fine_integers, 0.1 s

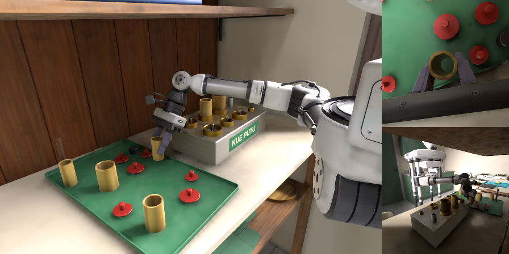R 771 41 59, -5 53 -85, 100 9 0, 35. Base. Camera 154 345 420, 75 -53 -40, -59 -81 -3
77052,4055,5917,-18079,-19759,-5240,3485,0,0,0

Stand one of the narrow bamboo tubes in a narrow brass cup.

75646,1744,9341,-18376,-19533,-5326,0,0,1,0
